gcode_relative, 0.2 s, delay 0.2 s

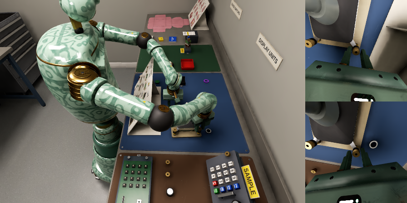R 534 -293 63, 0 0 -100, 98 20 0, 28. L 439 -102 63, 0 0 -100, -97 26 0, 28. Base. Camera 215 -793 848, 11 69 -71, 98 -20 -5

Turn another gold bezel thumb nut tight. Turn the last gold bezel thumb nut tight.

T1 G91 G1 X-0.1 Y-0.5 Z0.2 A0.0 B0.1 C8.7 S18.1
T2 G91 G1 X-0.4 Y-0.3 Z0.2 A0.1 B0.0 C10.1 S18.0
